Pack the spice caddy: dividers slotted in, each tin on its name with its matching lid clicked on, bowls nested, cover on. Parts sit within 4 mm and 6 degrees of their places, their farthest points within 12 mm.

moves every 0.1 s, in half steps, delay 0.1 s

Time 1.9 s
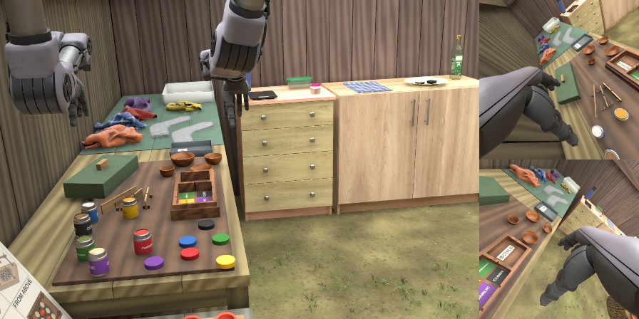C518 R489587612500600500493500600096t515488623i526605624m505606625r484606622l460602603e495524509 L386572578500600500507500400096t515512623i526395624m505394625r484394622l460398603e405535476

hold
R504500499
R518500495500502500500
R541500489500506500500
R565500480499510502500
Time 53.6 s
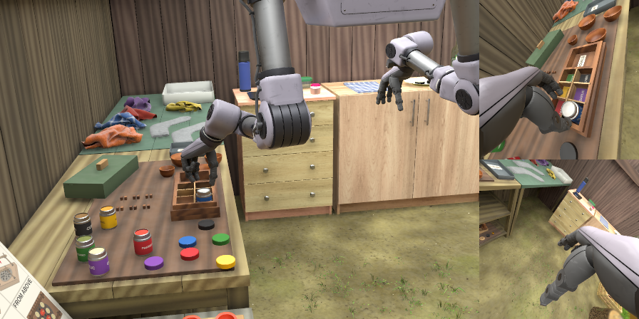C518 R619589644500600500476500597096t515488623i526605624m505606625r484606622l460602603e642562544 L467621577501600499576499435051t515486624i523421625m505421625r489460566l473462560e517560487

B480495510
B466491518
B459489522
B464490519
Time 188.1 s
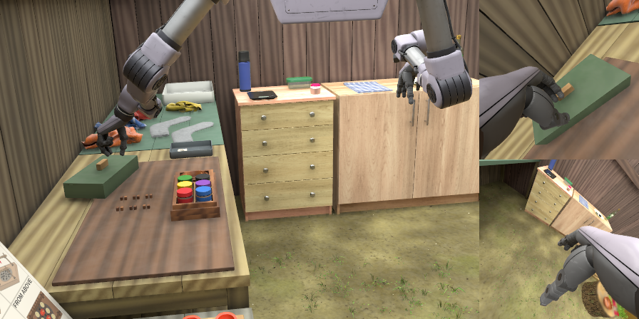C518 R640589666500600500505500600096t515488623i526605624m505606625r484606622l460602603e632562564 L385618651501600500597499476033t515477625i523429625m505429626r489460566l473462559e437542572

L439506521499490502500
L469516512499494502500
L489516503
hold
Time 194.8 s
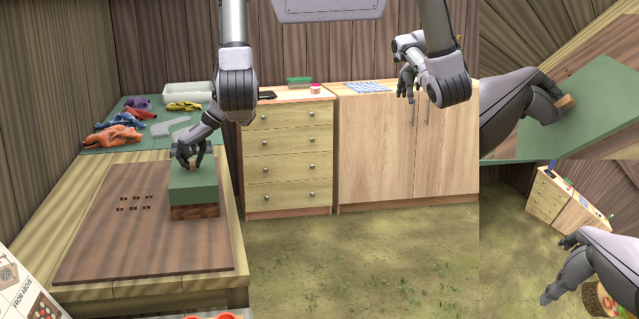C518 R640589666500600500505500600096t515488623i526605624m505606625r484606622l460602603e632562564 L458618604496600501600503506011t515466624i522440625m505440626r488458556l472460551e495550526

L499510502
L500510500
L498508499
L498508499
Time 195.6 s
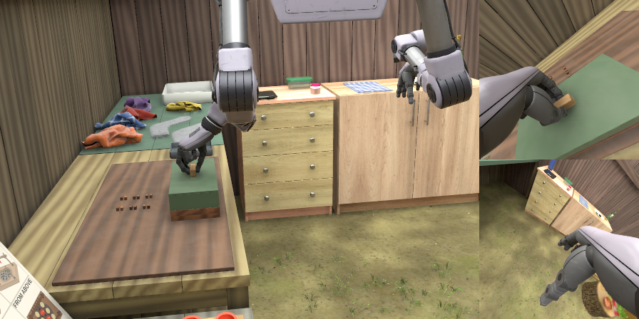C518 R640589666500600500505500600096t515488623i526605624m505606625r484606622l460602603e632562564 L458622604496600501600504506012t515466624i522440625m505440626r488458556l472460551e495551527

L500502500t505469486i499517493m500517492r500499500
L500500500t502489497i500506498m500506498
Lt500501500i500499500m500499500r500501500
Lr500501500
Li500499500
L500496500t500500499m500500499
L500482500t500502500i500497500m500497500
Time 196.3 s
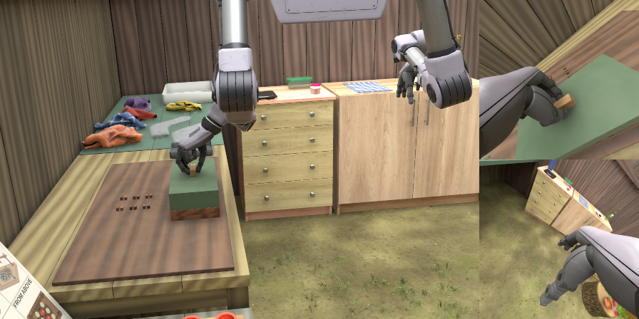C518 R640589666500600500505500600096t515488623i526605624m505606625r484606622l460602603e632562564 L458622604496600501600504506016t515469624i522438626m505438626r488458556l472460551e495551527

L502464499t500506500i501494500m500494500r500501503l500501502
L513438500t500510500i501491499m500491499r500501505l500501504
L522422503t500511500i501490499m500490499r500500507l500501505
L528434504i501493500r500501506l500501505
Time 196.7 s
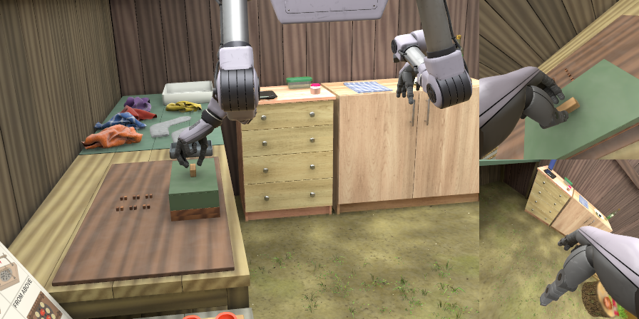C518 R640589666500600500505500600096t515488623i526605624m505606625r484606622l460602603e632562564 L460612604496600501600504506031t514476624i523430625m505431625r489459559l473461553e499549525

L527462502r500501505l500501504
L518482501l500501503
Ll500501502
hold
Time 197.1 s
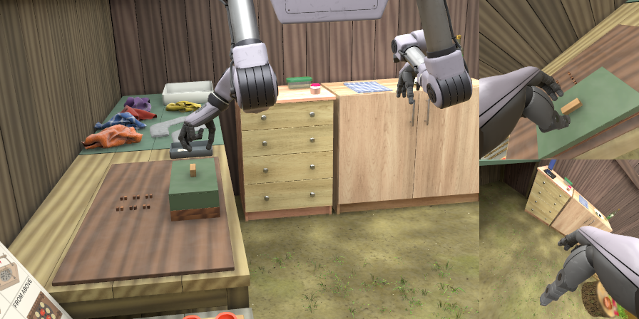C518 R640589666500600500505500600096t515488623i526605624m505606625r484606622l460602603e632562564 L465604604496600501600504506042t514481624i523425625m505425625r489460565l473462558e506549525

Ll500500501
hold
hold
hold
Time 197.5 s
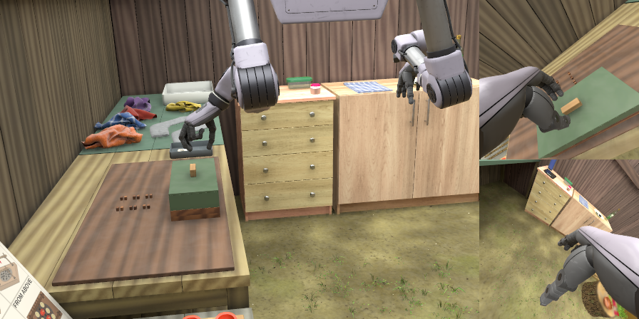C518 R640589666500600500505500600096t515488623i526605624m505606625r484606622l460602603e632562564 L464604604496600501600504506042t514482624i523425625m505425625r489460566l473462560e506549525

hold
hold
hold
hold
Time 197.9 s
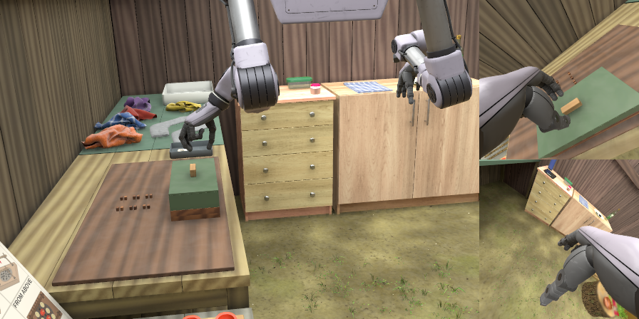C518 R640589666500600500505500600096t515488623i526605624m505606625r484606622l460602603e632562564 L464604604496600501600504506042t514482624i523425625m505425625r489460566l473462560e506549525

hold
hold
hold
hold
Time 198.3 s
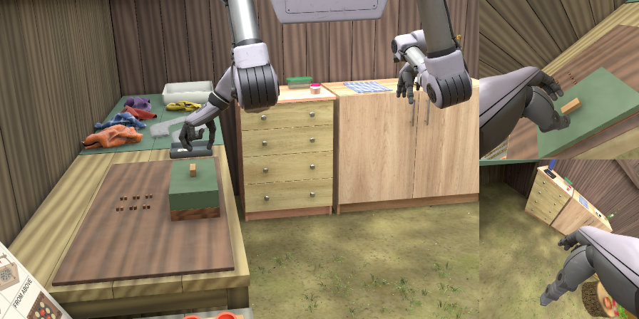C518 R640589666500600500505500600096t515488623i526605624m505606625r484606622l460602603e632562564 L464604604496600501600504506042t514482624i523425625m505425625r489460566l473462560e506549525

done
